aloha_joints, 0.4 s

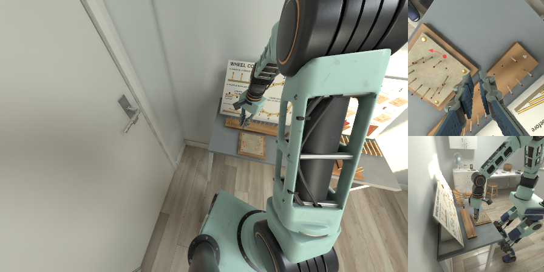R joints -41 31 -21 106 14 45 32, 464 195 88, 0 -1 -100, 32 95 -1, 12. Torso joints 326. Camera -19 169 649, 48 26 -84, 47 -88 0
[-0.722, 0.549, -0.371, 1.852, 0.251, 0.791, 0.550, 0.09, 0.326]

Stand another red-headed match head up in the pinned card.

[-0.676, 0.634, -0.212, 1.683, 0.158, 0.841, 0.177, 0.09, 0.326]
